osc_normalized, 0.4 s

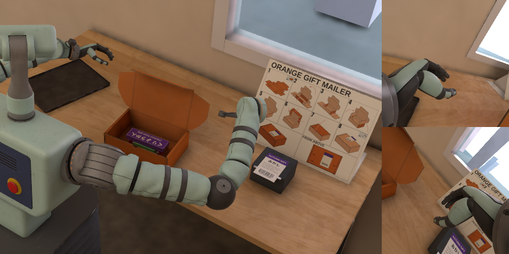R 585 -369 187, 2 18 -98, 96 28 7, 35, tips 12 16 104, 17 63 105, 3 63 106. L 661 214 178, 19 -89 -41, -98 -20 0, 29, tips 12 -18 105, 17 -60 105, 3 -61 105. Base. Camera -673 -863 1323, 67 36 -65, 51 -86 6

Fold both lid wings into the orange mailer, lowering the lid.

[-0.009, -0.027, -0.006, 0.009, -0.004, 0.000, 0.13, 0.000, 0.000, 0.000, 0.000, 0.000, 0.000, 0.000, 0.000, 0.000, -0.011, -0.028, 0.012, 0.005, -0.003, 0.000, 0.27, 0.000, 0.000, 0.000, 0.000, 0.000, 0.000, 0.000, 0.000, 0.000, -0.252, -0.534, 0.097]
